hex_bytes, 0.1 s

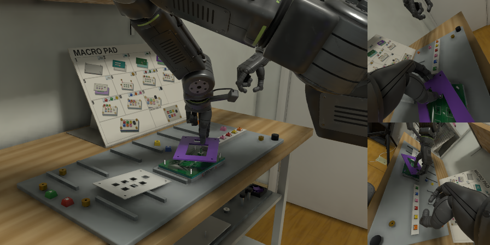R 196 208 967, 0 100 0, -92 0 -38, 11, tips 15 23 90, 14 56 91, 6 36 62, -8 34 55, -18 33 50. L 57 286 805, 3 100 4, -9 4 -99, 33, tips 12 -16 104, 20 -60 105, 5 -63 105, -8 -35 49, -17 -32 46. Base. Camera 361, 1 30 95, 100 -3 0

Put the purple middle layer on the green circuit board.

800800800800800800DE78008008008008008008008008008008008008008008008168298037F97FA8F0C3A800800800800800800800800800800800800800800800800800800
